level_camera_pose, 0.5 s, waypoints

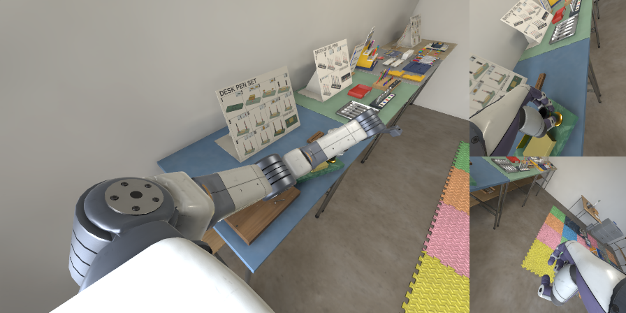R 515 340 -51, -1 100 0, 77 0 64, 11, tips 18 28 107, 18 66 108, 6 43 74, -10 40 66, -21 39 59. L 401 501 556, 0 100 0, -12 0 -99, 10, tips 17 -36 123, 24 -58 124, 4 -64 125, -10 -41 57, -22 -42 51. Head 51 43. Camera 1352, 0 69 73, 100 0 0
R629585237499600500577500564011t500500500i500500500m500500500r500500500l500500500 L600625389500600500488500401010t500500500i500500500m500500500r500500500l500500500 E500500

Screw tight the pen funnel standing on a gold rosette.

R629585237499600500577500564012l501500500 L599625389500600499443499418000t497474488i498512495m501516493r500499499l501500501
